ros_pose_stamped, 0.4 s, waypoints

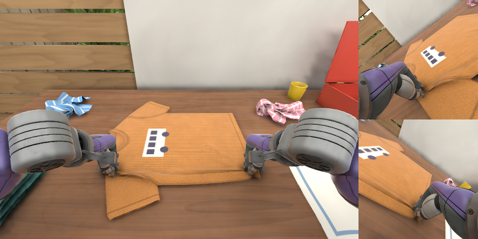R 497 -182 16, 0 0 -100, 100 0 0, 0, tips 15 42 125, 21 51 126, 4 51 125, -12 47 122. L 495 172 17, 1 0 -100, -100 0 -1, 0, tips 17 -38 126, 22 -52 126, 8 -53 126, -12 -47 122. Base. Head 0 35. Camera 218 0 369, 82 0 -58, 0 -100 0
right_pose: {position: {x: 0.4971, y: -0.1818, z: 0.0161}, orientation: {x: 0.707, y: 0.707, z: 0.002, w: 0.001}}
right_gripper: {position: 0.0000}
right_thumb: {thumb_x: 0.0151, thumb_y: 0.0419, thumb_z: 0.1245}
right_index: {index_x: 0.0215, index_y: 0.0511, index_z: 0.1259}
right_middle: {middle_x: 0.0040, middle_y: 0.0512, middle_z: 0.1252}
right_ring: {ring_x: -0.0125, ring_y: 0.0472, ring_z: 0.1220}
left_pose: {position: {x: 0.4954, y: 0.1717, z: 0.0165}, orientation: {x: -0.708, y: 0.707, z: -0.002, w: 0.002}}
left_gripper: {position: 0.0000}
left_thumb: {thumb_x: 0.0166, thumb_y: -0.0384, thumb_z: 0.1257}
left_index: {index_x: 0.0222, index_y: -0.0522, index_z: 0.1263}
left_middle: {middle_x: 0.0080, middle_y: -0.0532, middle_z: 0.1261}
left_ring: {ring_x: -0.0124, ring_y: -0.0470, ring_z: 0.1219}
base: {forward: 0.0000, left: 0.0000, turn_left: 0.000}
head: {pan: -0.001, tilt: 0.618}

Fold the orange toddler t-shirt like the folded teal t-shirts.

right_pose: {position: {x: 0.4971, y: -0.1818, z: 0.0201}, orientation: {x: 0.707, y: 0.707, z: 0.000, w: 0.000}}
right_thumb: {thumb_x: 0.0212, thumb_y: 0.0829, thumb_z: 0.1002}
right_index: {index_x: 0.0178, index_y: 0.0251, index_z: 0.1128}
right_middle: {middle_x: 0.0049, middle_y: 0.0390, middle_z: 0.1184}
right_ring: {ring_x: -0.0125, ring_y: 0.0478, ring_z: 0.1220}
left_pose: {position: {x: 0.4954, y: 0.1697, z: 0.0205}, orientation: {x: -0.707, y: 0.707, z: 0.000, w: 0.000}}
left_thumb: {thumb_x: 0.0214, thumb_y: -0.0833, thumb_z: 0.0989}
left_index: {index_x: 0.0174, index_y: -0.0240, index_z: 0.1112}
left_middle: {middle_x: 0.0048, middle_y: -0.0380, middle_z: 0.1180}
left_ring: {ring_x: -0.0124, ring_y: -0.0469, ring_z: 0.1219}
base: {forward: 0.0002, left: 0.0000, turn_left: 0.000}
